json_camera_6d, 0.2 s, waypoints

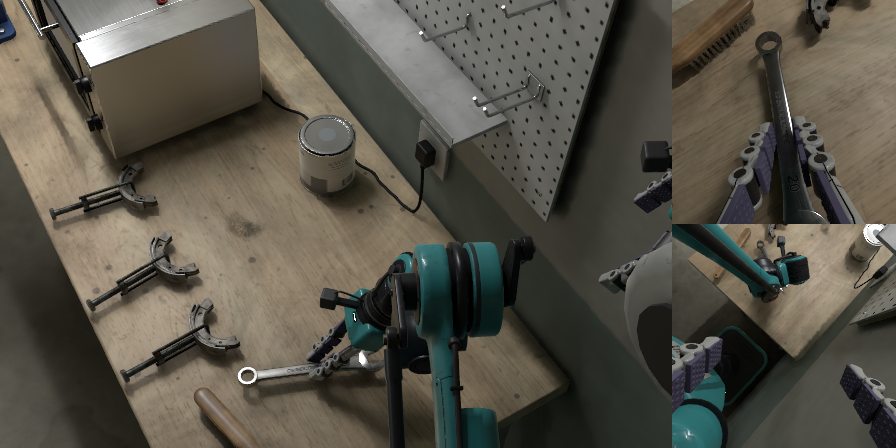R 329 22 1030, -38 38 84, 48 -70 53, 116. L -27 226 1472, -56 57 60, -16 -78 60, 20. Camera 1349, 0 -61 -80
{"right": {"position": [0.329, 0.022, 1.030], "rotation": [-0.791, -0.606, -0.084, 0.478, -0.698, 0.534], "gripper": 0.116}, "left": {"position": [-0.027, 0.226, 1.472], "rotation": [-0.811, -0.245, -0.531, -0.157, -0.783, 0.602], "gripper": 0.020}}

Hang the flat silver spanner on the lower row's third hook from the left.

{"right": {"position": [0.329, 0.023, 1.029], "rotation": [-0.791, -0.605, -0.085, 0.477, -0.699, 0.533], "gripper": 0.116}, "left": {"position": [-0.038, 0.159, 1.435], "rotation": [-0.799, -0.332, -0.502, 0.023, -0.851, 0.525], "gripper": 0.000}}
